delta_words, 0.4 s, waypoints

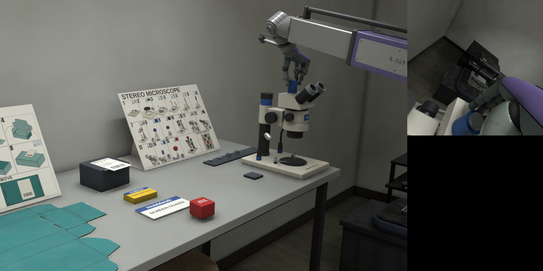R 330 205 1649, 0 100 -1, 79 1 62, 42, tips 15 19 122, 24 75 124, 6 75 123, -8 30 74, -17 31 66. Base. Camera 530, 1 24 97, 100 -3 0

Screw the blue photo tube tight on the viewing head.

R right 0 ccw 55 tipleft 1 close 1t500500500i500500500m500500500r500501503l500501503 B500500500
